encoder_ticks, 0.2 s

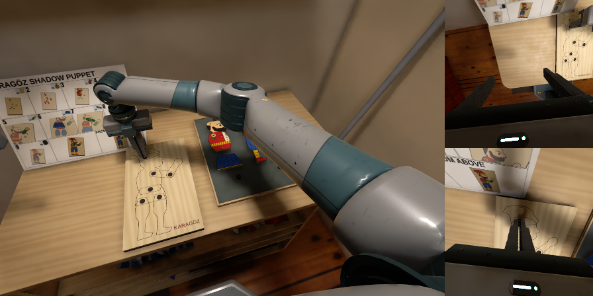R joints 78 -5 -83 63 75 -91 67, 655 124 45, 0 0 -100, -1 -100 0, 4. L joints 104 64 -83 107 -78 107 -135, 529 410 295, 0 0 -100, 0 -100 0, 128. Torso joints 630. Base. Head -16 49. Camera 131 -19 602, 63 -18 -75, -28 -96 0
2931,1996,1104,2759,2902,1011,2807,4,3233,2781,1106,3270,1162,3267,515,128,630,0,0,2048,1866,2602

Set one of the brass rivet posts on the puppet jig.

2927,1995,1091,2754,2903,1025,2806,0,3234,2781,1107,3271,1162,3267,515,128,630,0,0,2048,1866,2602
